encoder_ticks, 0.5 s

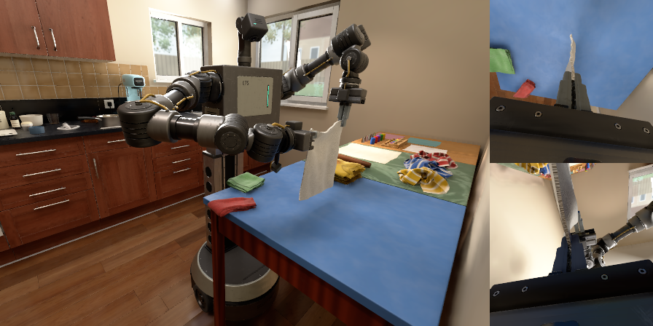R joints 69 54 -76 101 -14 44 70, 529 -143 1126, -2 100 -4, -100 -2 0, 3. L joints 122 14 -107 98 -69 30 90, 510 74 1137, 0 -11 -99, 100 6 0, 3. Torso joints 764. Base. Camera 905 -738 1266, -71 62 -33, 66 75 2
2828,2668,1180,3200,1886,2550,2842,3,3441,2203,830,3167,1259,2391,3076,3,764,0,0,2048

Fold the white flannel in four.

2810,2667,1178,3197,1898,2547,2829,0,3428,2206,828,3175,1264,2375,3082,1,764,0,0,2048
